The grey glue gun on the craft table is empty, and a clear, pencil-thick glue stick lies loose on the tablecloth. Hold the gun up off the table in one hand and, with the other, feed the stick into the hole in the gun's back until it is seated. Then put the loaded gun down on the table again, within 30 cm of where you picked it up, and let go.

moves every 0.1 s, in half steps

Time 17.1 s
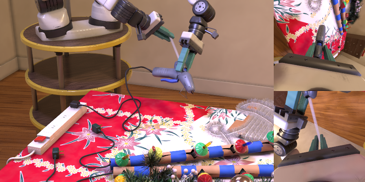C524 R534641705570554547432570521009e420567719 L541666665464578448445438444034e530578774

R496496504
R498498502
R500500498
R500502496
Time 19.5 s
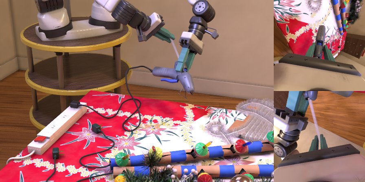C524 R534642704570554547432570521009e421569719 L541666665464578448445438444034e530578774

R500502496
R500502496
R498502496
hold
hold
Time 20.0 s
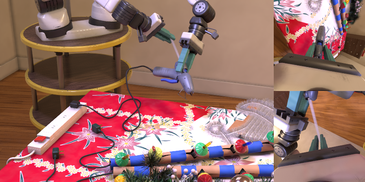C524 R535642703570554547432570521009e421570718 L541666665464578448445437445034e530578774

R494496505
R495490512
R497484512502502500500
R501482508504502502500
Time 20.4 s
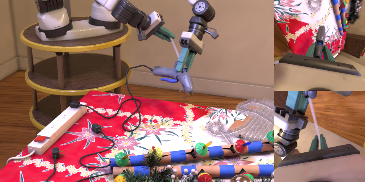C524 R534641705570554547432570522009e420568719 L541666666464578448445438444034e530578774

R502486502504502504500
R504488498504502504500
hold
hold
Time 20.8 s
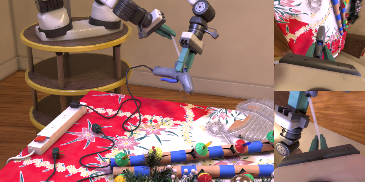C524 R535639704569554548431568525009e422567720 L541666665464578448445438444034e530578774

hold
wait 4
R498500500
R500502496
R500502496
